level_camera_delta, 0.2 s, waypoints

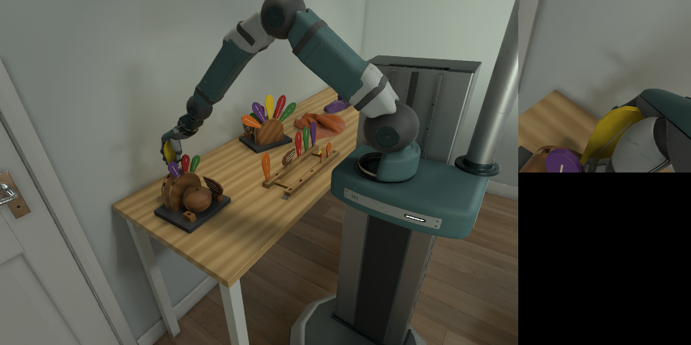R -323 483 904, -15 98 -11, -78 -5 62, 16, tips 15 31 124, 24 62 125, 7 62 125. Base. Camera 653, -4 52 86, 100 7 0

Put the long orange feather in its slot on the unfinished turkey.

R500500500500500500501t500499500i500501500m500500500 B500500500
